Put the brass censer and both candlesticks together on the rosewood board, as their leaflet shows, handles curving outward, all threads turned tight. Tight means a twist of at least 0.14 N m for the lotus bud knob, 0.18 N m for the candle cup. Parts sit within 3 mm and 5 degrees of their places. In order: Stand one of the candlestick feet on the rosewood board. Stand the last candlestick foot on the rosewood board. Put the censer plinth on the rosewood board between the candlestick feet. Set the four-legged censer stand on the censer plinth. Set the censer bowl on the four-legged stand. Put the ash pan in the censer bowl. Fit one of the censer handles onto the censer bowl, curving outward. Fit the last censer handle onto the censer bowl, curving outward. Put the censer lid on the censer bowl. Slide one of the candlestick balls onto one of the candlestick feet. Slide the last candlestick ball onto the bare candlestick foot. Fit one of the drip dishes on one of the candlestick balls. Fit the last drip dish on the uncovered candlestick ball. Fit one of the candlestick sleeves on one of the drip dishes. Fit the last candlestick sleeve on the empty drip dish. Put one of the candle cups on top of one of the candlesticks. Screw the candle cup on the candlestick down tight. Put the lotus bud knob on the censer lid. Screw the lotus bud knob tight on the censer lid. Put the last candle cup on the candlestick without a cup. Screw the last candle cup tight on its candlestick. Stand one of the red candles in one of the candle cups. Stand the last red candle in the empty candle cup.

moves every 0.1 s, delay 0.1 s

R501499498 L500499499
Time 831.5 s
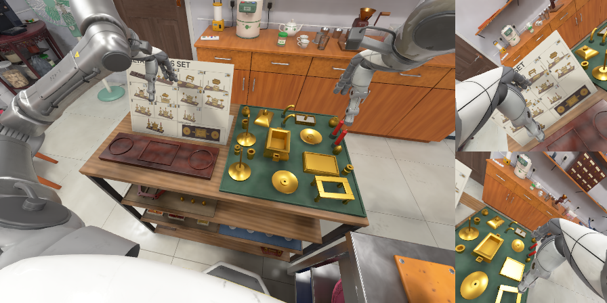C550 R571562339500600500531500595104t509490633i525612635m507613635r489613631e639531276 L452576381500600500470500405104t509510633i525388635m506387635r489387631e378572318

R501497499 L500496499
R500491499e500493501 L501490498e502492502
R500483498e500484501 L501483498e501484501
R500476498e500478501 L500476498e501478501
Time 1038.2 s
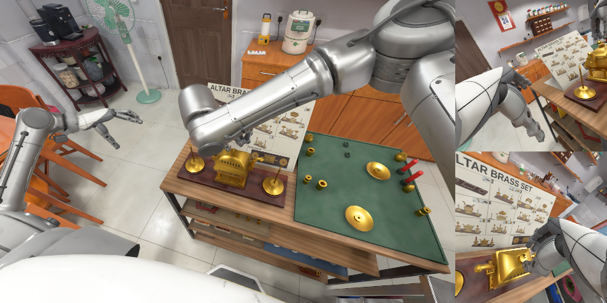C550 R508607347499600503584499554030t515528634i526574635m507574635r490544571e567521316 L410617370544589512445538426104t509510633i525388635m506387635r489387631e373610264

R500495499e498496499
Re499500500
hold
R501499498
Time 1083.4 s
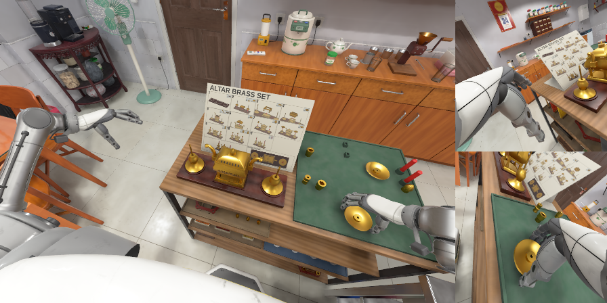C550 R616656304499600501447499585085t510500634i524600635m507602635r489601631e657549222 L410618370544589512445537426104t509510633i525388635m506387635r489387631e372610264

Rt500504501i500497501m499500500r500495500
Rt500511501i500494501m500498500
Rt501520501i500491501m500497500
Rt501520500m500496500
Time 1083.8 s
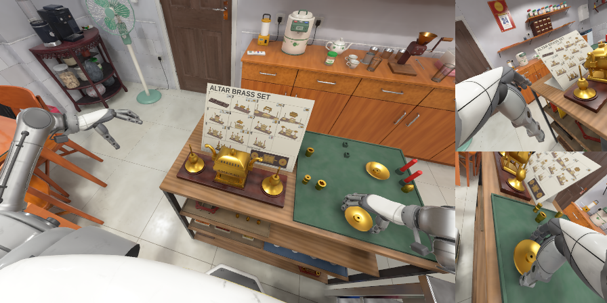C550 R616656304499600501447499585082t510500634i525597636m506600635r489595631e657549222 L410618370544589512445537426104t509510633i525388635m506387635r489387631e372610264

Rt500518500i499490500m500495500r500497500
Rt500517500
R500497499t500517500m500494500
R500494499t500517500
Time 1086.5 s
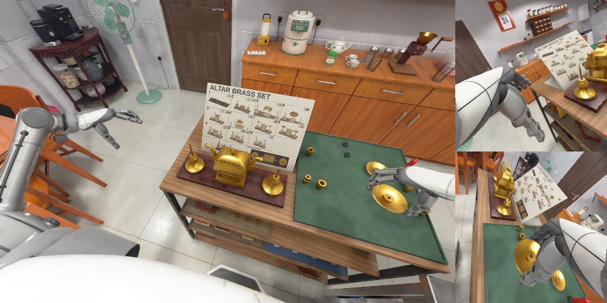C550 R615614304499600502447498585080t511502634i525597636m507599636r489594631e653518212 L410617370544589512445538426104t509510633i525388635m506387635r489387631e372609264

R465464512499502500500t499518500
R457478516500503500500t499518500e499488530
R457490517500503500500t499518500e495476543
R459496515500502500500t499518500e491472549
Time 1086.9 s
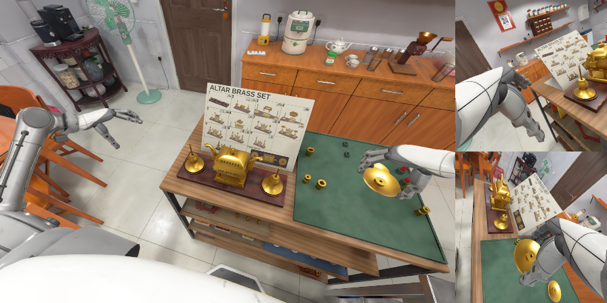C550 R600601310499600501450498587080t511502634i525597636m507599636r489594631e652515215 L410617370544589512445537426104t509510633i525388635m506387635r489387631e372610264

R457498514500502500500t499518500e489477552
R451499514501503500500t499518500e487484557
R448499516501503500500t499518500e483489562
R447499518501503501500t499518500e480493562
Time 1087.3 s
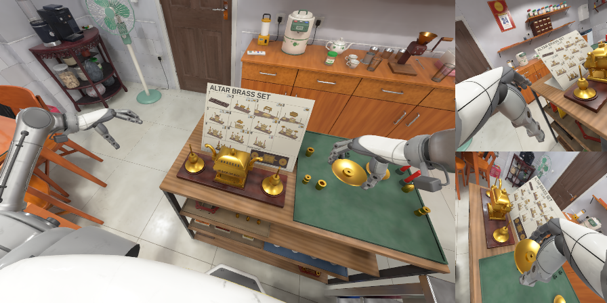C550 R581600317501600501454499589080t511502634i525597636m507599636r489594631e647505238 L410617370544589512445537426104t509510633i525388635m506387635r489387631e372609264

R447499519501504501500t499518500e477497561
R447499518501504500500t499518500
R447499517500503500500t499518500
R447499518501503500500t499518500
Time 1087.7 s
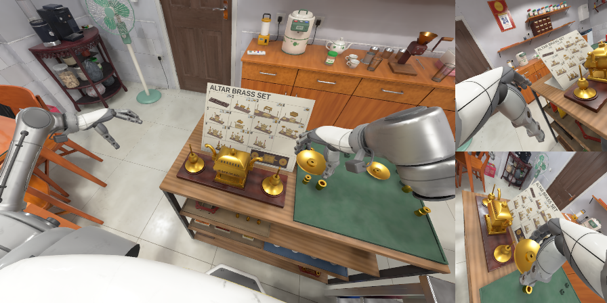C550 R559600325501600501459499591080t511502634i525597636m507599636r489594631e637502264 L410617370544589512445537426104t509510633i525388635m506387635r489387631e372609264

R447499518501503501500t499518500e458499552
R448499518501503501500t499518500e453497547
R448498518501504500500t499518500
R448498518501504500500t499518500
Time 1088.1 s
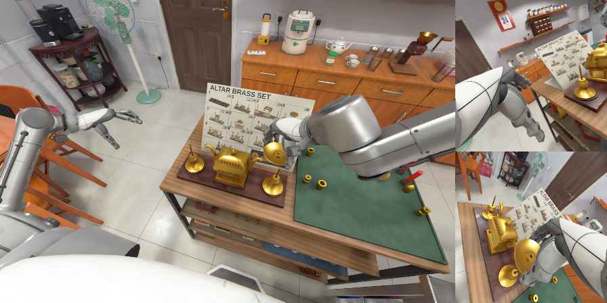C550 R536600333501600501463499593080t511502634i525597636m507599636r489594631e619501286 L410617370544589512445537426104t509510633i525388635m506387635r489387631e372609264

R448498518501503500500t499518500e447498533
R448498518501503500500t499518500e444498529
R448498518501503500500t499518500e444499524
R448498518501504500500t499518500e444501520
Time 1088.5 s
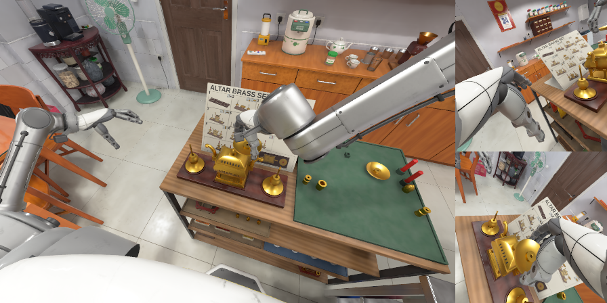C550 R514600342502600501468500595080t511502634i525597636m507599636r489594631e597499300 L410617370544589512445537426104t509510633i525388635m506387635r489387631e373609263

R448498518501504500500t499518500e445503517
R448498518501503500500t499518500e445504513
R448498518501503500500t499518500e445505510
R448498518501504500500t499518500e445508507
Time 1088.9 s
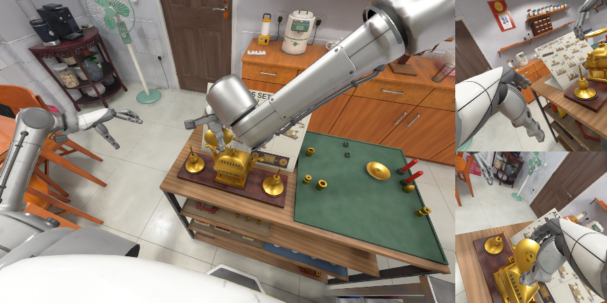C550 R492600350503600501473500596080t511502634i525597636m507599636r489594631e573499307 L410617370544589512445537426104t509510633i525388635m506387635r489387631e373609263

R451502518501503500500t499518500e448513506
R455510516501503500500t499518500e452520506
R466519512t499518500
R479527507501501501500t499518500e482539512
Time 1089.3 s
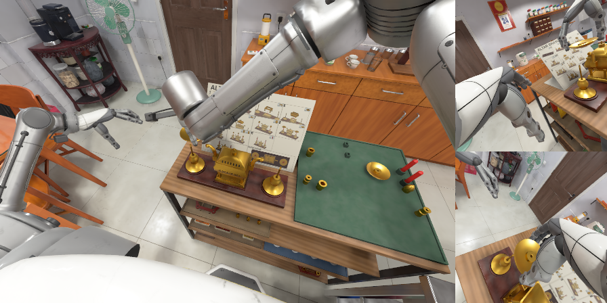C550 R471604357503600501478500597080t511502634i525597636m507599636r489594631e551504310 L410618370544589512445537426104t509510633i525388635m506387635r489387631e373609263

R491527504501501501500t499518500e495541513
R498521502t499518500e498528508
R501513499t499518500
R500506498t499518500
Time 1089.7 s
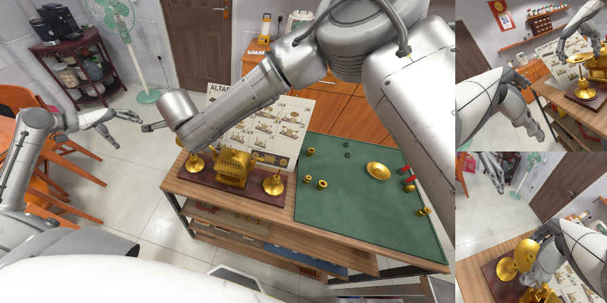C550 R467614359503600501479500598080t511502634i525597636m507599636r489594631e546518314 L410617370544589512445537426104t509510633i525388635m506387635r489387631e373609263

R500502498t499518500
R501500499t499518500
Rt499518500
Rt499518500
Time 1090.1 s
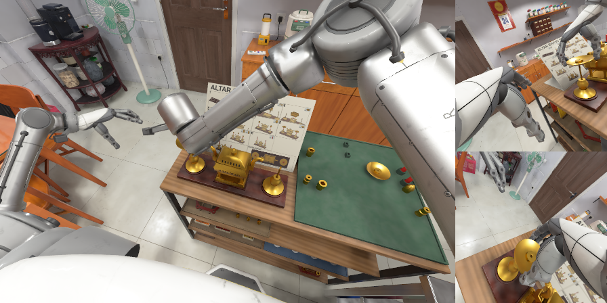C550 R467615359503600501479499598080t511502634i525597636m507599636r489594631e547519314 L410617370544589512445538426104t509510633i525388635m506387635r489387631e373609263

Rt499518500
Rt499518500
Rt499518500
Rt499518500
Rt499518500
Rt499518500
Rt499518500
R502498498t499518500
Rt499518500
Rt499518500
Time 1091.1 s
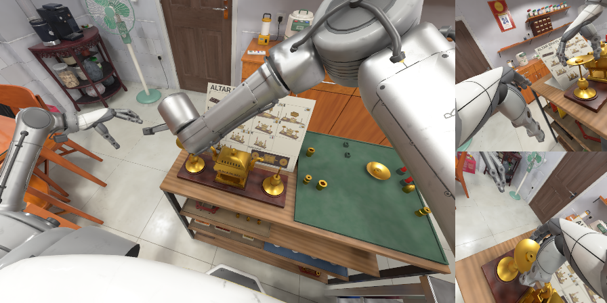C550 R467615359503600501479499598080t511502634i525597636m507599636r489594631e547519314 L410617370544589512445537426104t509510633i525388635m506387635r489387631e373609263

Rt499518500
Rt499518500
R501500498t499518500
R501503499501500498500t498518500
R501505500502500497500t498518500
R500505500t498518500
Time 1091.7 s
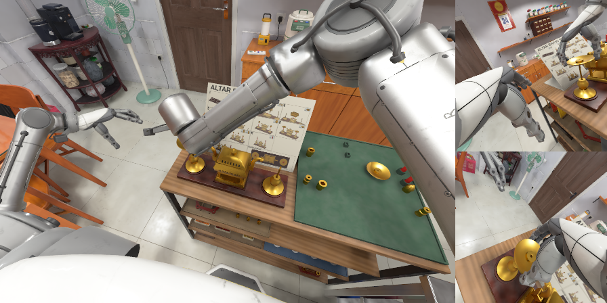C550 R467616359504600502479499598080t511502634i525597636m507599636r489594631e546519314 L410617370544589512445537426104t509510633i525388635m506387635r489387631e373609263

R501505499t498518500
R501505499t498518500
R501506499t498518500
R501510498t498518500e502517504
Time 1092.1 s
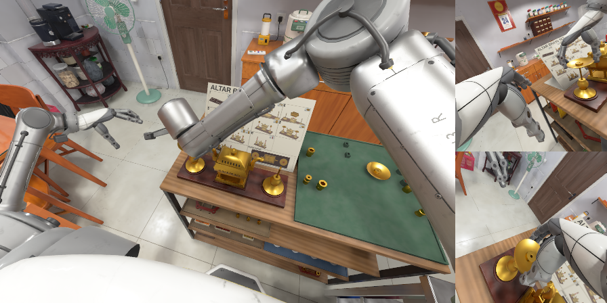C550 R467619360505600503479498598080t511502634i525597636m507599636r489594631e545521314 L410617370544589512445537426104t509510633i525388635m506387635r489387631e373609263

R501515498t498518500e504527506
R501519499t498518500e501528505
R501521499t498518500e502532505
R501520498t498518500e504533504
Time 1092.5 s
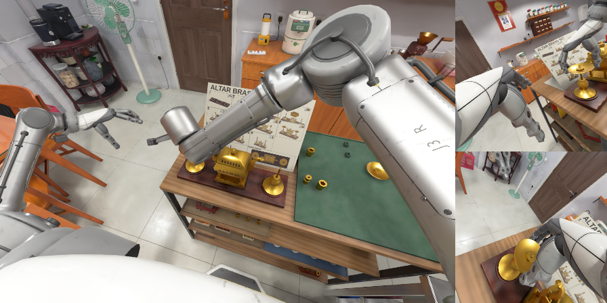C550 R467625360506600503479498598080t511502634i525597636m507599636r489594631e546529316 L410617370544589512445537426104t509510633i525388635m506387635r489387631e373609263

R501517498t498518500e505534503
R501512498t498518500e505526502
R501506499t498518500e504519501
R501504498t498518500e502517501
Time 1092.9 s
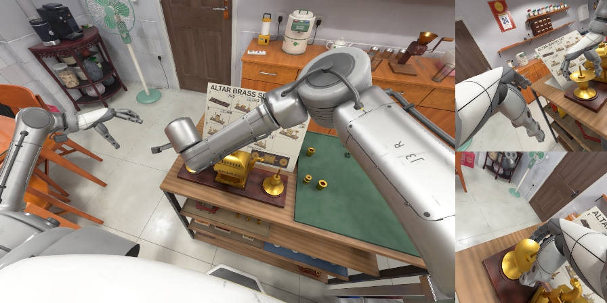C550 R467633360506600503479498598080t511502634i525597636m507599636r489594631e549542318 L410618370544589512445538426104t509510633i525388635m506387635r489387631e373610263

R501502498t498518500e500513501
R500500499t498518500e498505500
Rt498518500e497504500
Rt498519500
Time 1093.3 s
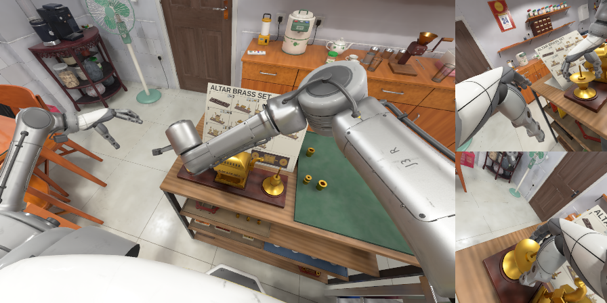C550 R467634360506600503479498598080t511502634i525596636m507599636r489594631e551546318 L410617370544589512445537426104t509510633i525388635m506387635r489387631e373609263

Rt498519500
Rt498518500
Rt498518500
Rt499512500i500494500m500497499r500498500
Rt500503500i500499500m500499500r500499500
Rt500499500i500501500m500501500r500501500
hold
Ri500501500m500501500r500501500
Rt500500501i500501500m500502500r500501500
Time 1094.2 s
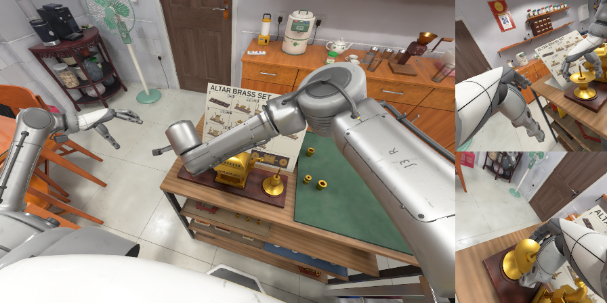C550 R467635360506600503479498598083t510500634i525598635m507600635r489595631e551547318 L410618370544589512445538426104t509510633i525388635m506387635r489387631e373610263

Rt499497500i500504500m500504500r500504500
Rt499494500i500508500m500506500r500509500
Rt499496500r500512500
Rt500499500r500508500
R501497499
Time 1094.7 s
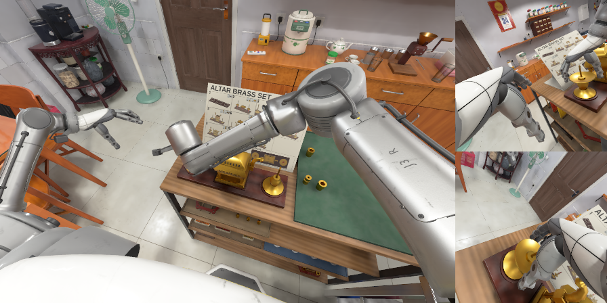C550 R467635360505600503479498598096t509494634i525606635m507607635r489606631e551547318 L410618370544589512445537426104t509510633i525388635m506387635r489387631e373609263

R501492498m499500500
R501485498
R501477499
R501471499
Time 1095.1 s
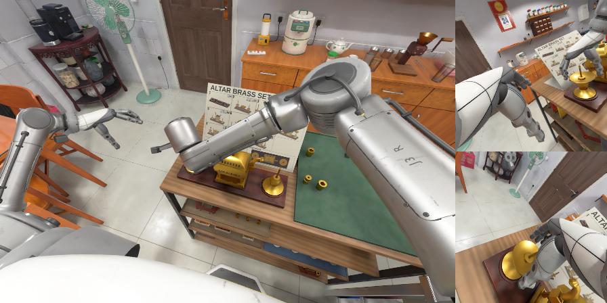C550 R467631360505600503479498598095t510496634i525606635m506607635r489607631e551545318 L410618370544589512445538426104t509510633i525388635m506387635r489387631e373609263

R501469499e500477499
R501472499
R500479499
R500486498
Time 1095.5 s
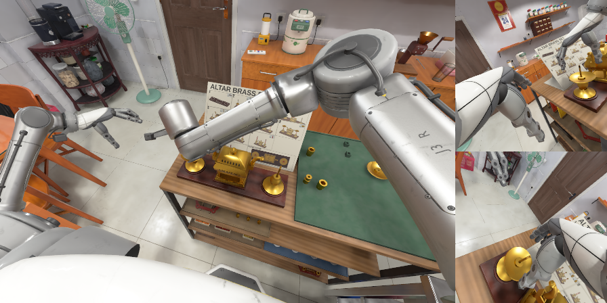C550 R467618360505600503479498598095t510496634i525606635m506607635r489607631e553535318 L410616370544589512445537426104t509510633i525388635m506387635r489387631e373609264

R501492498
R501495499
R501498499
hold
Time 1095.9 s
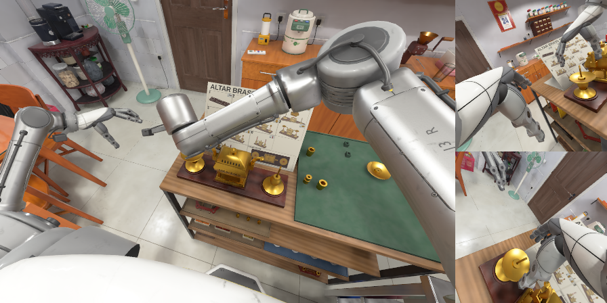C550 R467615360505600503479498598095t510496634i525606635m506607635r489607631e553533318 L410617370544589512445537426104t509510633i525388635m506387635r489387631e373609264

hold
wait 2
R507491497t500498500i500502500m500502500r500502500
R515484495
R531487492500501500500
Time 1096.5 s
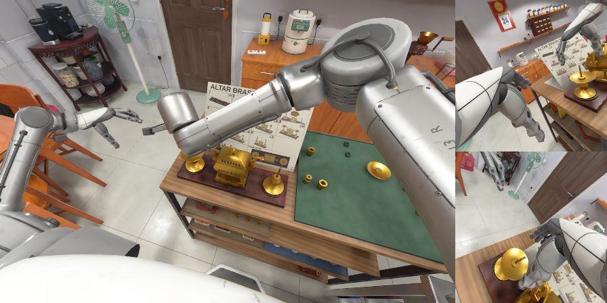C550 R469613359505600503479498598097t509494634i525608635m506608635r489608631e555532317 L410617370544589512445538426104t509510633i525388635m506387635r489387631e373609263

R545494489500502500500e539490499
R554498488e546491497
R556499487499501500500e550493494
R555500487499502500500e550497492
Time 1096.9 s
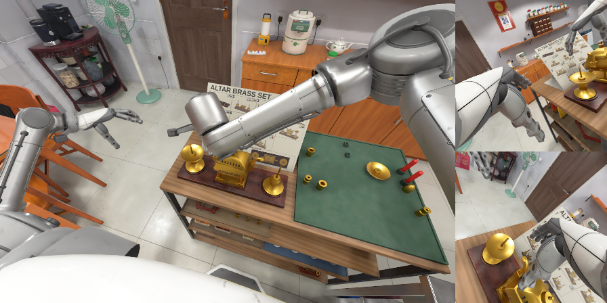C550 R488611355505600504480497598099t509494634i525608635m506609635r489609631e571528317 L410617370544589512445538426104t509510633i525388635m506387635r489387631e373609263

R556500487499502500500e551496488
R556500487499502500500e550496485
R556501486e549497482
R556499487500501500500e550497478
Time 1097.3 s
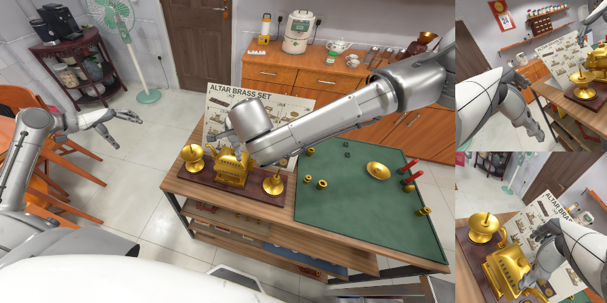C550 R511611350504600503483498599099t509494634i525608635m506609635r489609631e593526312 L410617370544589512445538426104t509510633i525388635m506387635r489387631e373610263

R556499487500502500500e549498475
R556500488499502500500e547498472
R556500489e546497468
R556500490499501500500e543497465
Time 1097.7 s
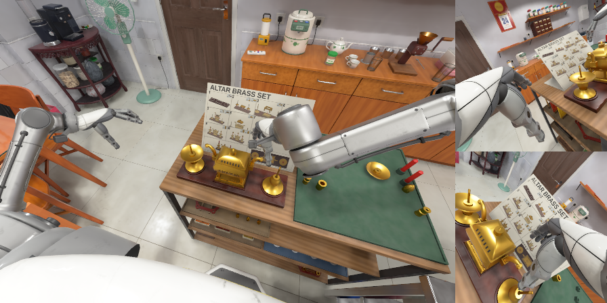C550 R534611345504600503485498599099t509494634i525608635m506609635r489609631e614526301 L410617370544589512445538426104t509510633i525388635m506387635r489387631e373609263

R556500491499502500500e542497462
R556499494500502501500e538497460
R557500496500502501500e535496458
R557499498
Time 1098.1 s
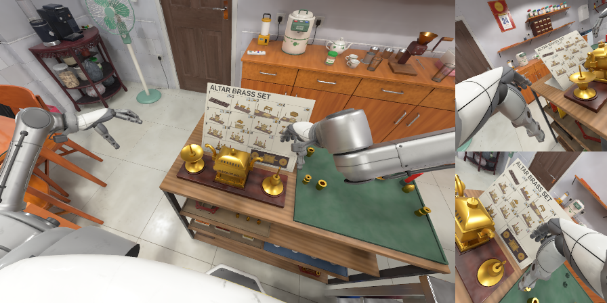C550 R558611342503600503487498599099t509494634i525608635m506609635r489609631e632525284 L410617370544589512445538426104t509510633i525388635m506387635r489387631e372610264

R557499500499502500500
R557499502
R556499504500502500500e517494466
R556499505e513493469
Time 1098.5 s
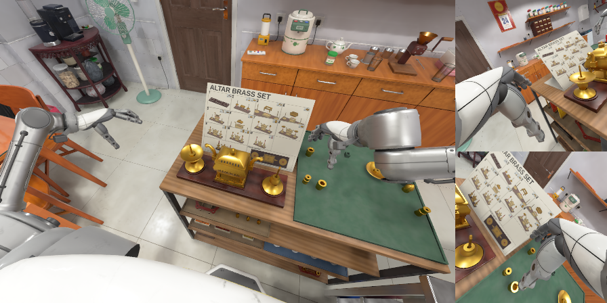C550 R582611343502600502489499599099t509494634i525608635m506609635r489609631e644523266 L410617370544589512445538426104t509510633i525388635m506387635r489387631e372609264

R556499506500502500500e510493473
R557500506500502501500e508495476
R556499506e505494481
R556499506500501500500e503493486
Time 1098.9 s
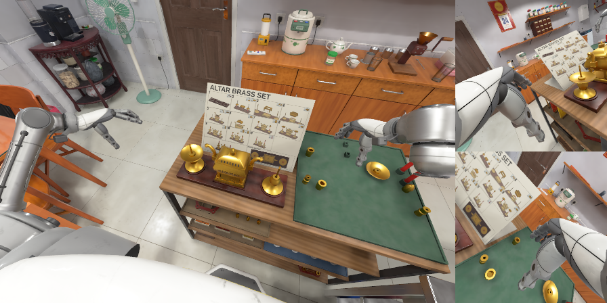C550 R605612346501600502491498600099t509494634i525608635m506609635r489609631e649520254 L410617370544589512445538426104t509510633i525388635m506387635r489387631e372609264

R556498506500502500500e501492490
R555498506
R556499506501502500500e500497497
R556500507e500501500
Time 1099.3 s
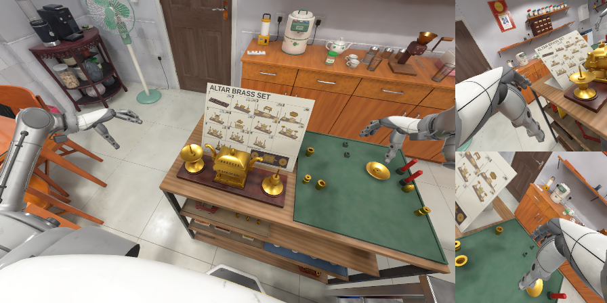C550 R629611349500600502493498600099t509494634i525608635m506609635r489609631e649517248 L409617370544589512445538426104t509510633i525388635m506387635r489387631e372609264

R555502506500502500500e500505504
R550509506500502499500e502513507
R543518505500502499500e504522508
R531527502e503524511
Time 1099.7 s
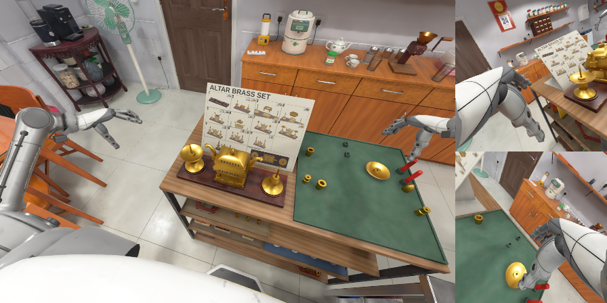C550 R651614352500600502495498600099t509494634i525608635m506609635r489609631e649519249 L409617370544589512445538426104t509510633i525388635m506387635r489387631e372610264

R520533501
R510536500
R504537500
R500538499e502532508
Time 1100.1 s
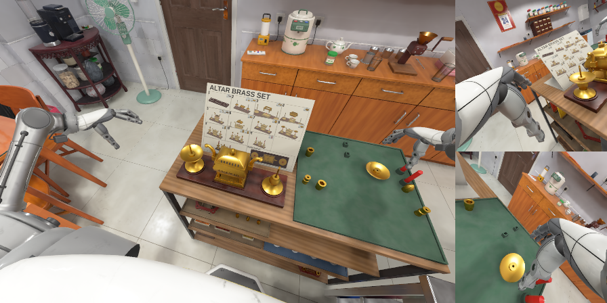C550 R659629352500600502496498600099t509494634i525608635m506609635r489609631e650528253 L409617370544589512445537426104t509510633i525388635m506387635r489387631e372609264

R500537499e502534506
R501529498
R500520499
R499511499
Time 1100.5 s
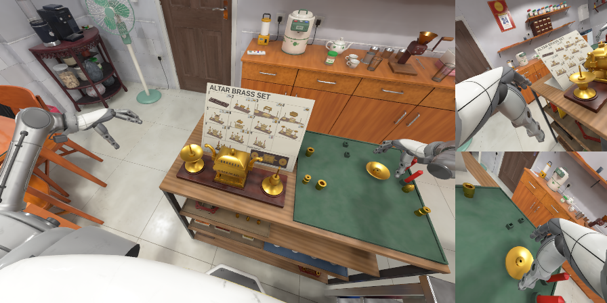C550 R659642353500600502496498600099t509494634i525608635m506609635r489609631e651540256 L409617370544589512445537426104t509510633i525388635m506387635r489387631e372609264

R499505499
hold
hold
hold
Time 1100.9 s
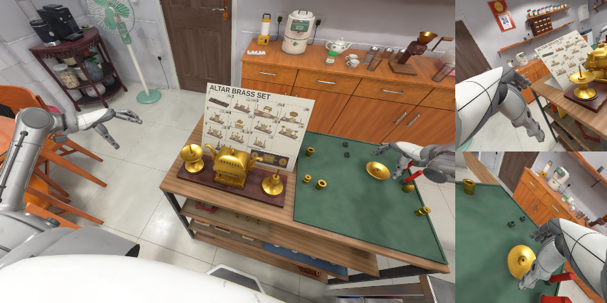C550 R659645353500600502496498600099t509494634i525608635m506609635r489609631e651543256 L409617370544589512445537426104t509510633i525388635m506387635r489387631e372609264

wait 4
R498500499
hold
hold
hold
